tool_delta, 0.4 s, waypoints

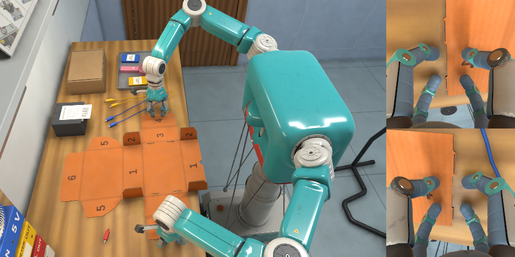R -121 940 920, 1 99 -16, 59 12 80, 40, tips 0 -26 123, 27 0 124, 0 27 123, -27 0 123. L -39 940 389, -3 99 16, -80 -11 59, 40, tips 0 27 123, 27 0 123, 0 -27 123, -26 0 123. Base. Camera 958, 2 75 66, 100 -3 0

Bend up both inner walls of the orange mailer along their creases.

R500501506500500500501t500500500i500500500m500500500r500500500 L499499506500500500501t500500500i501500500m500499500r500500500 B500500500
